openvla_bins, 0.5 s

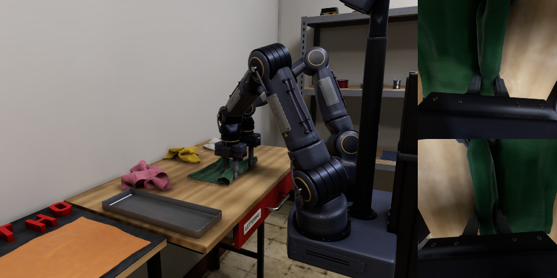R 148 94 1257, 3 97 23, -85 -10 52, 32. L 82 132 1157, 3 97 23, 85 10 -52, 23. Base. Camera 1219, -3 -97 -24

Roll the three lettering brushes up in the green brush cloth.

128 128 128 128 128 128 61 128 128 128 128 128 128 43 128 128 128
